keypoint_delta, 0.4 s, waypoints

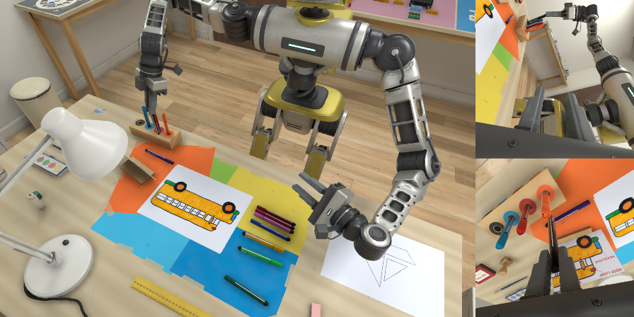R -289 596 734, -20 96 -20, 67 -2 -74, 12. L 158 590 431, -60 5 80, 37 -86 34, 28. Base. Camera 777, 0 75 66, 100 1 0

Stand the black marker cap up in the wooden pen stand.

R449513579464479475444480489 L505494496 B500500500
